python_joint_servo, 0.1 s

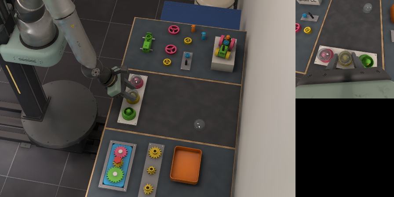R joints 41 31 5 129 -79 -26 -147, 483 -198 50, 59 14 -79, 24 -97 0, 44. Torso joints 495. Base. Camera 758 -1122 1514, -12 52 -84, 98 19 -2
arm.servo_j([0.722, 0.535, 0.096, 2.251, -1.387, -0.453, -2.566])
arm.gripper.move(0.044)
torso.move(0.495)
base.move(0.000, 0.000, 0.000)

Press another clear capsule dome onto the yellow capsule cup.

arm.servo_j([0.720, 0.546, 0.093, 2.251, -1.365, -0.455, -2.590])
arm.gripper.move(0.034)
